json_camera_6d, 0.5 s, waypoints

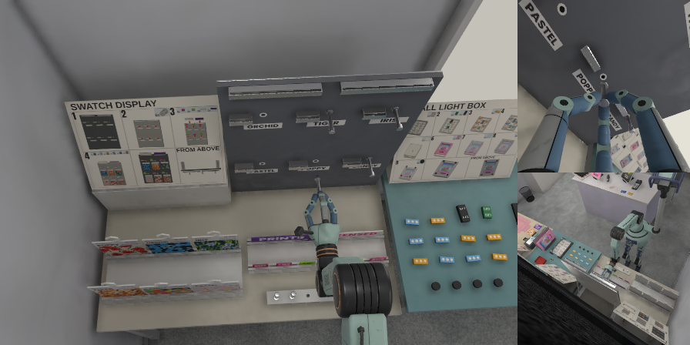R 181 73 1289, -6 -91 42, 86 -26 -43, 10, tips 0 -12 146, 11 7 146, -12 7 146. Base. Camera 1425, 0 -41 -91
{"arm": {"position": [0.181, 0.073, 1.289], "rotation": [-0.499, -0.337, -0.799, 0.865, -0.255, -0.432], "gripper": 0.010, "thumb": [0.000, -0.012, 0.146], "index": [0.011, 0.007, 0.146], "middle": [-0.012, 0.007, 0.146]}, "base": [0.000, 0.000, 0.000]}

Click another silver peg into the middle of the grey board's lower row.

{"arm": {"position": [0.179, 0.054, 1.301], "rotation": [-0.499, -0.336, -0.799, 0.865, -0.246, -0.437], "gripper": 0.000, "thumb": [0.000, -0.002, 0.141], "index": [-0.002, 0.000, 0.138], "middle": [0.003, -0.001, 0.137]}, "base": [0.000, 0.000, 0.000]}
